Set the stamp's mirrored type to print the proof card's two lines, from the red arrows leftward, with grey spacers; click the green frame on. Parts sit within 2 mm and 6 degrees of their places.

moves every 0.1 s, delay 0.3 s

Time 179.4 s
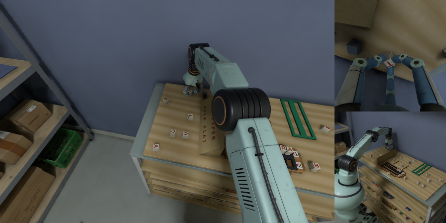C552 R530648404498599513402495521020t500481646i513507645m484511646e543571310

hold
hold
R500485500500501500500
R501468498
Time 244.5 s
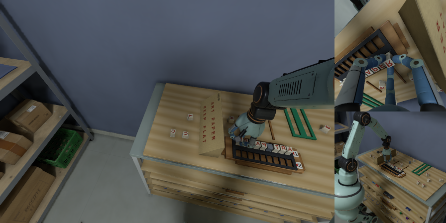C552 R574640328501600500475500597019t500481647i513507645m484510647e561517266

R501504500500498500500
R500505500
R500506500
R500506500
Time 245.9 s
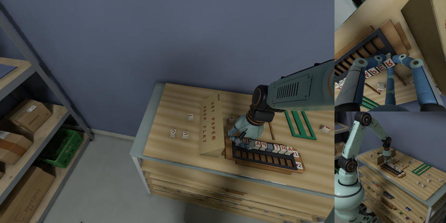C552 R574643328501600500473500596020t500480647i513507646m484510647e561518268

Ri503502500
Ri503502500m499500499
R500495500t500501499
R500481500500499500500i502502501
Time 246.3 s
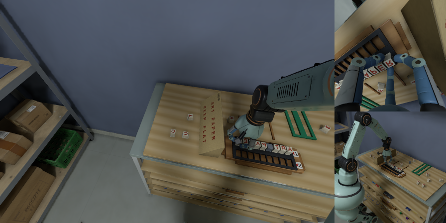C552 R574643328501600500473500596028t500476647i516509646m480512647e561518268

R500468503500492500500i502501501
R499459511500478500500
R497462520500465499500
R496474529499456499500
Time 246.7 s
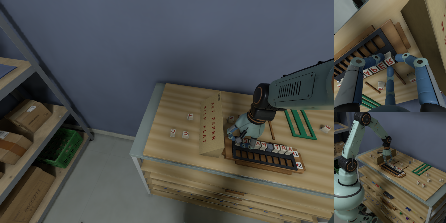C552 R574640328501600500472500596030t500477646i519511646m479512646e561517265

R497487535499454499500
R497495539500453499500
R496499539500452499500
R496500539500452499500
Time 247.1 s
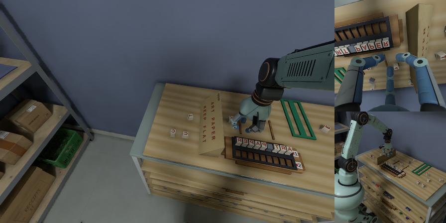C552 R573625336502600501432501573031t500477646i520511647m479512646e559515263

R496500539500453500500
R496500538501453500500
R496500542501455500500
R495500549501461499500
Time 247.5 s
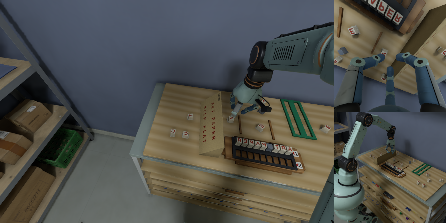C552 R572623353502600501401502510031t500477646i520511647m479512646e560522274

R495501554501470499500
R494503556501484500500
R495506553
R496516542
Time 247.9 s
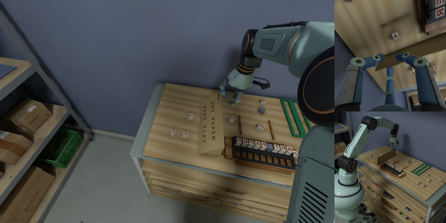C552 R569623372500600502415501448031t500477646i520511647m479512646e560534288

R497525530
R499525516
R500520506
R500511502
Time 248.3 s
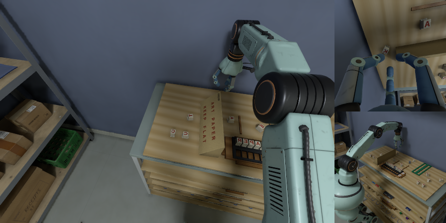C552 R567626391500600502423501436031t500477646i520511647m479512646e560558305

hold
hold
hold
R500515500500498500500
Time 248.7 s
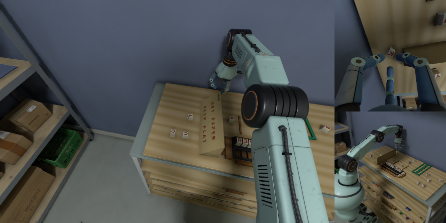C552 R567636397500600502423501436031t500477646i520511647m479512646e560568309

R499529501500496500500
R499530501
R500523501t500504500i496498500m504498500
R500513500500499500500
